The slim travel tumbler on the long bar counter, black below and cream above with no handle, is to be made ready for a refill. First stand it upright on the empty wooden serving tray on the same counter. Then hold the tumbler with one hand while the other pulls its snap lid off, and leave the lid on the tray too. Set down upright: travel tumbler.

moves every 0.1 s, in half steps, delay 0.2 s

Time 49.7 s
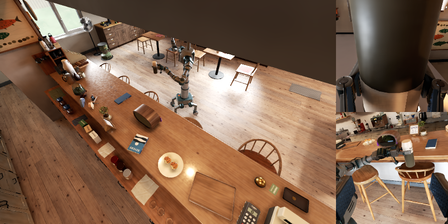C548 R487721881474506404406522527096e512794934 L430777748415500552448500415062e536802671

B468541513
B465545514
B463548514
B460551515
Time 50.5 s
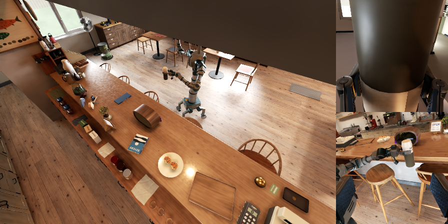C548 R519721840482506402404522519096e539794897 L474777702411499545455500411062e583802637

B457556517
B457555516
B458554516
B460552516
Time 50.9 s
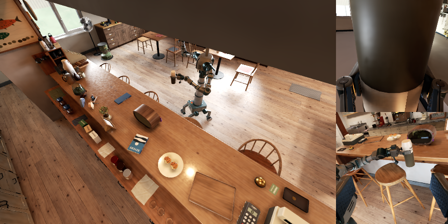C548 R541721815486507401404522515096e557795875 L502777676408499540460500408062e614803617

B462549515
B465546513
B468542512
B471538511
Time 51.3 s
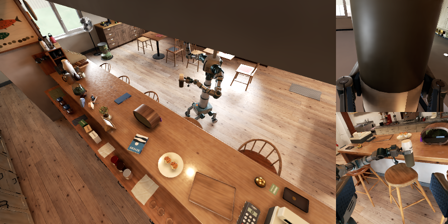C548 R561721795491506401403522510096e575795855 L530777654407499536464500407062e644803601

B474534510
B478529509
B482524507
B486518505
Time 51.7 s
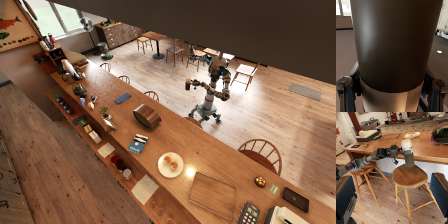C548 R577721781494507400403522507096e589795841 L550777639406499533467501406062e666803589

B491512504
B495506502
B498503501
B498506501
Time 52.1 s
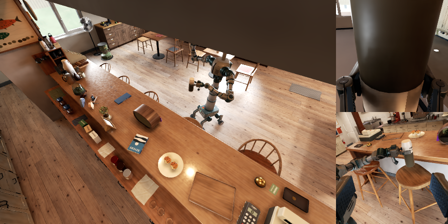C548 R584721775496507400403522506096e596795834 L559777633405499531469501405062e677803584

B496513503
B493521504
B490528506
B487534508
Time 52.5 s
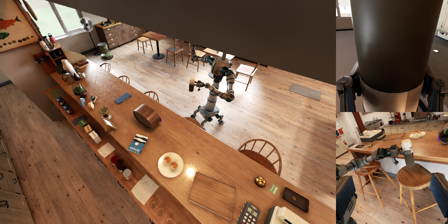C548 R583722776496506400403523505096e598795831 L559777633405500531469500405062e681803582

B485539509
B483544510
B481548511
B479553512
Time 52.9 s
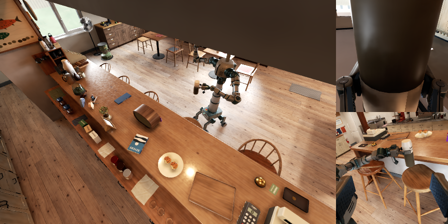C548 R596721758499507400402522502096e606794819 L575777615404499528472500404062e696802570

B478557513
B476560514
B475563514
B475565514
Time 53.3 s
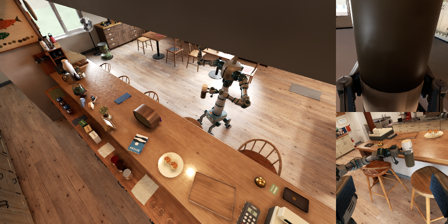C548 R612721737503506400402522499096e620794798 L597777593403499525475500403062e718802554

B474566515
B474567515
B474567515
B474565515
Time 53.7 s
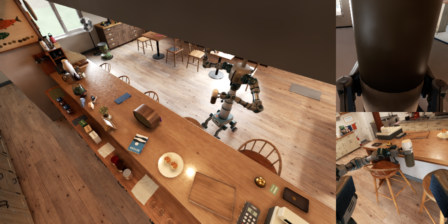C548 R633721712507506400403522494096e637794774 L624777568402499521479500402062e747802534

B475563515
B477561514
B478558513
B479554512
